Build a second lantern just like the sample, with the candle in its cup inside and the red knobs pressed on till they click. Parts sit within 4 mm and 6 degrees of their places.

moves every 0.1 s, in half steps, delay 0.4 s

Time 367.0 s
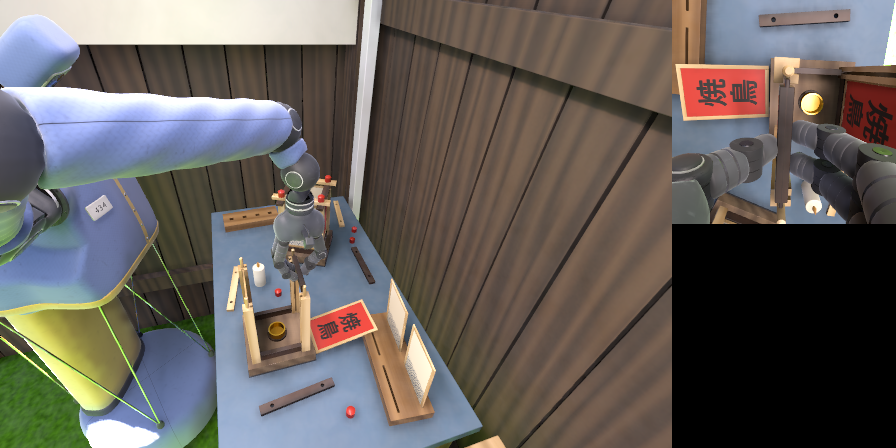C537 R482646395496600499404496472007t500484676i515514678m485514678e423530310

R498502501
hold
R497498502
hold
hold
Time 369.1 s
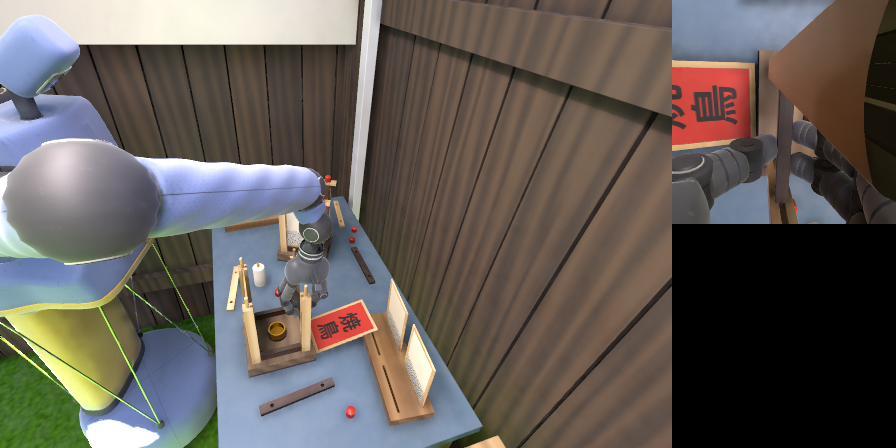C537 R483683396485599496405485472007t500484676i515514678m485514678e440547318

R498526504
R498516504
R497506502
R498500501
hold
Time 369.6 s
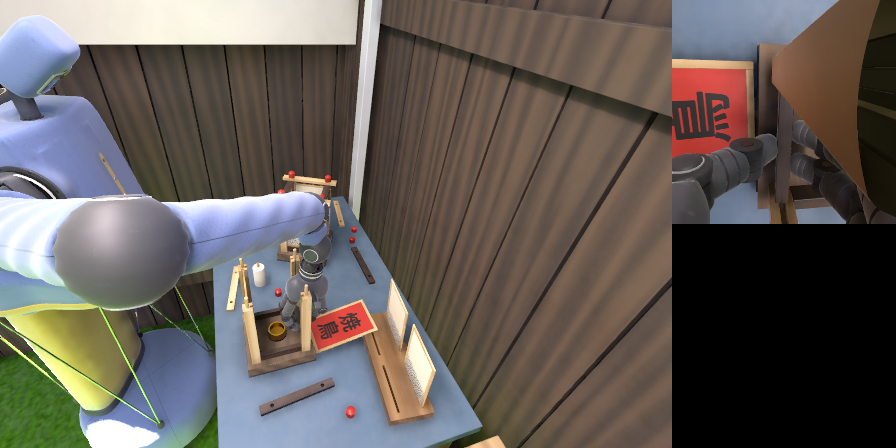C537 R483697395485599496405485472007t500484676i515514678m485515678e445561316

hold
Rt500508497m500494498
Rt500503499i500497499m500497499
Rt500499500i500501500m500501500
Rt500498500i500502500m500502500
Rt500497500i500503500m500503500
Rt500496500i500504500m500504500
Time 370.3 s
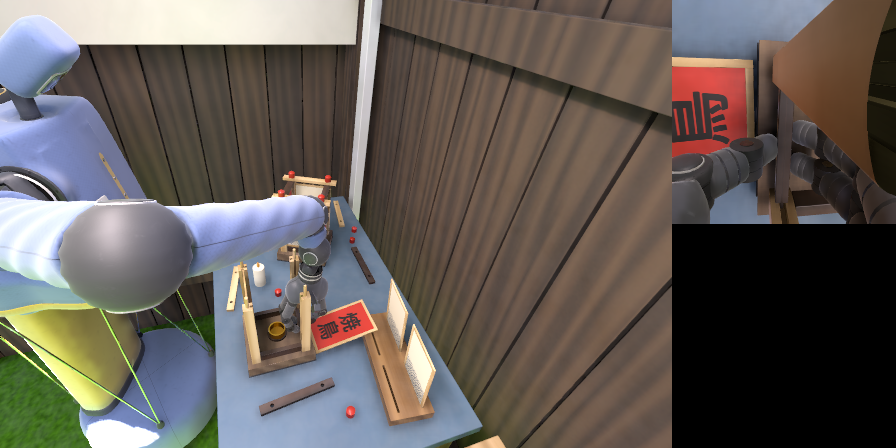C537 R483698396486599496405485472007t500485676i515514678m485515678e446562316

Rt500495500i500505500m500504500
hold
Rt500496500m500502500
hold
hold
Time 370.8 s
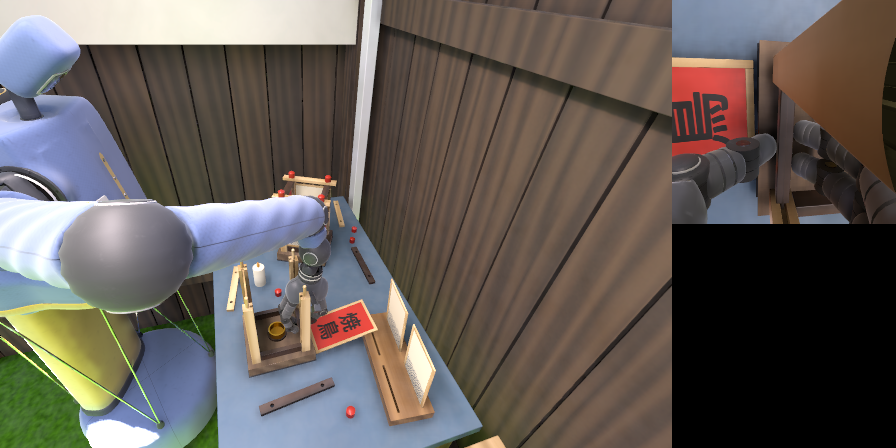C537 R483698396486599496405485472014t500481676i515517678m485518678e446562316

Rt500500501
Rt500501500
Rt500501500
hold
Rt500498500i500502500m500502500
R498482501t500490500i500510500m500510500
R498462501t500486500i500514500m500514500
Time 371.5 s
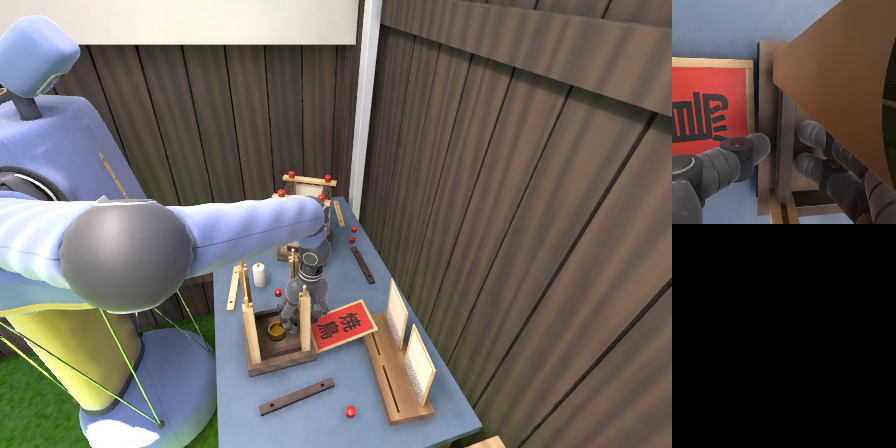C537 R483698396486599496405485472022t500477676i515521678m485521678e446562316

R497434502t500489500
R497410502e475452495
R499394503e472444498
R499390503e470442499
R498388501e467444498
R498388504e468444503
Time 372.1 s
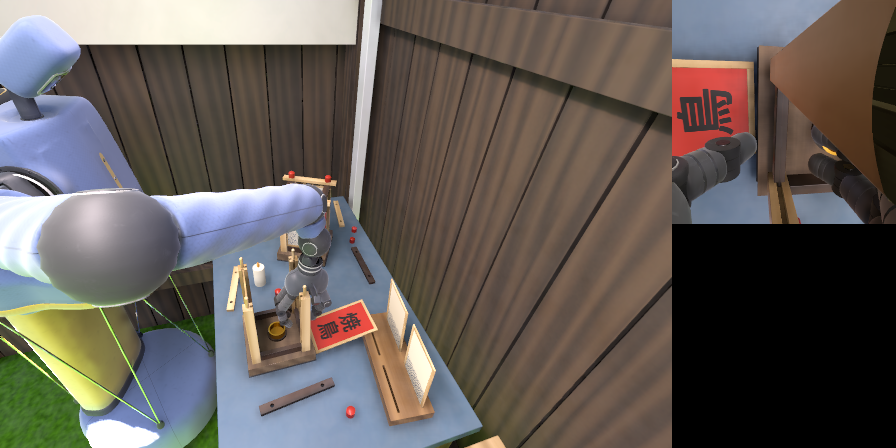C537 R483688395486599496405486472048t500464677i515534678m485534678e444558315

R496390508499496503500e470444509
R491390511500494500500e469446512
R483392524500488500500e468444517
R474398535499480498500e472442527
R464422547501472497500e470434538
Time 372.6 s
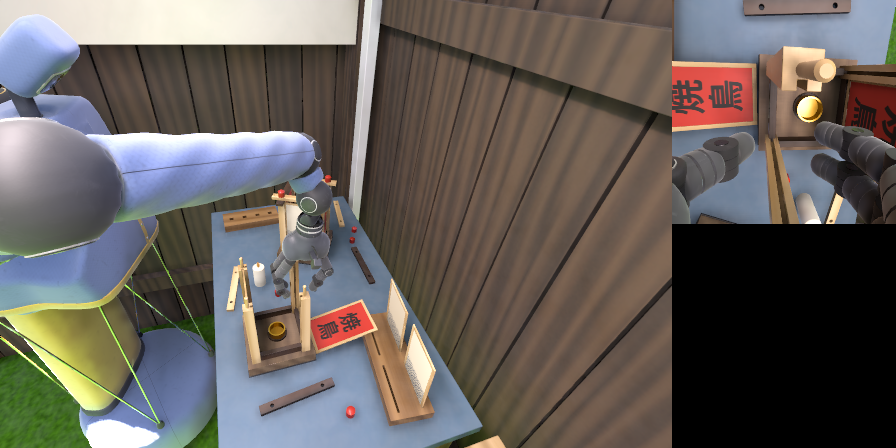C537 R483659396486599496405486472050t500463677i515535678m485535678e434542314

R458448556501468497500e469434543
R453478562501464497500e485458537
R453502562502462496500e501484526
R453522562505464497500e513500518
R453536562506464498500e520510518
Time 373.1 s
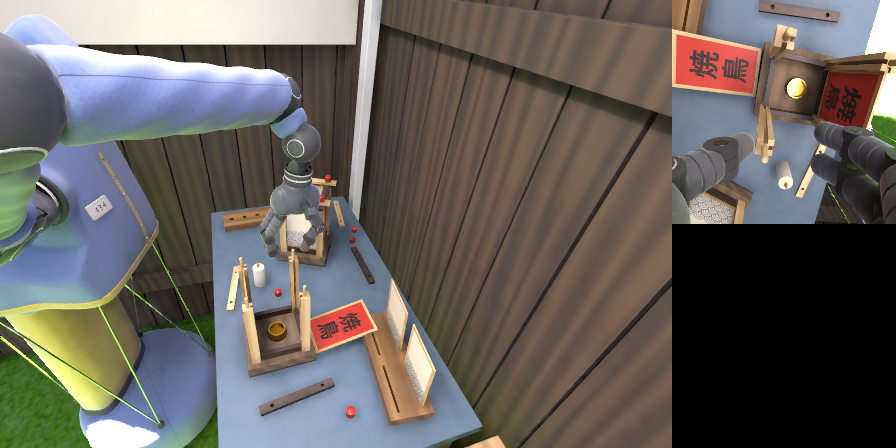C537 R476634404489599495412488455050t500463677i515535678m485535678e424524320

R450548561505464497500
R451556563505464497500e539530521
R453564562506464498500e549542522
R455574561506464498500e554546528
R455580558506466498500e551544535
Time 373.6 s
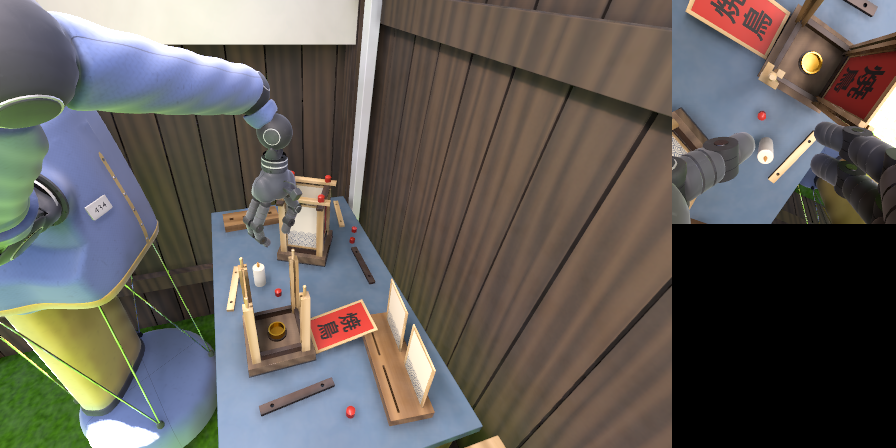C537 R464638420495600494432492427050t500463677i515535678m485535678e424518329

R456584555506466498500e550544541
R459586550506470498500
R465588544506474498500
R474578533504482499500
R484558519502490499500e530538523
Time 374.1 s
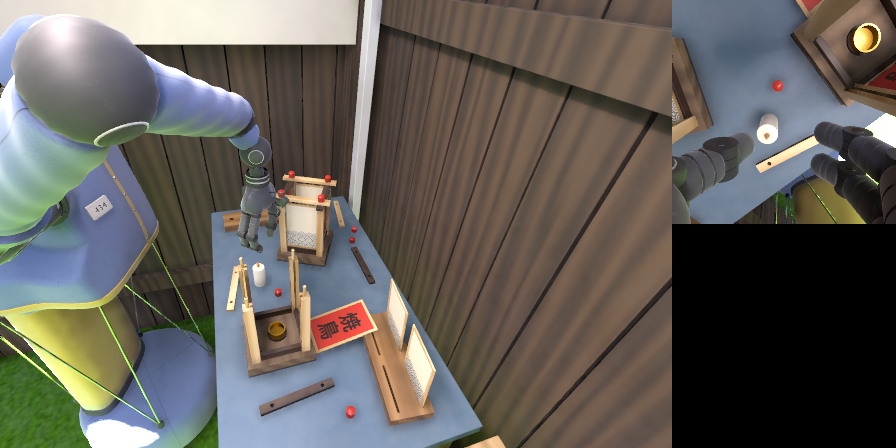C537 R452658436499600497460496408050t500463677i515535678m485535678e437526339

R491534508502494499500e517522510
hold
hold
hold
R498520501500502500500
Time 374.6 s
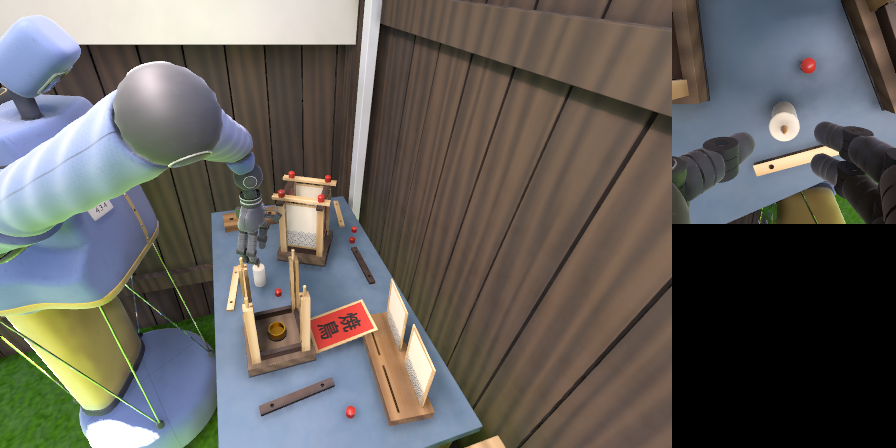C537 R445678445500600499478499402050t500463677i515535678m485535678e449538351

R499544503
R499562503
R498566501e527548515
R497554502
R497532502
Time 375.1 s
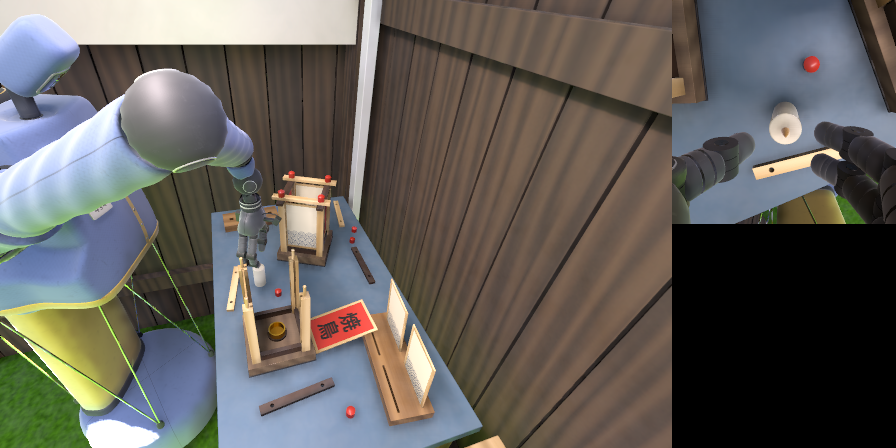C537 R445682445500600500478500403050t500463677i515535678m485535678e450540351

R498512501
R498502501
hold
hold
Rt500504500i500495500m500496500
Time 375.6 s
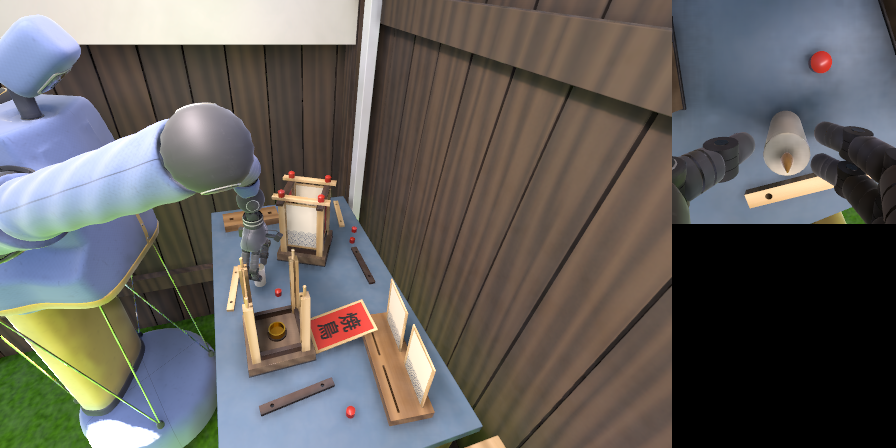C537 R445696445499600500478500403050t500463677i515535678m485535678e457551355

Rt500512500i500488500m500488500
Rt500512500i500488500m500488500
Rt500512500i500487500m500488500
Rt500505500i500488500m500492500
Rt500503499i500498499m500498499
R498500501t500508496i500496497m500496497
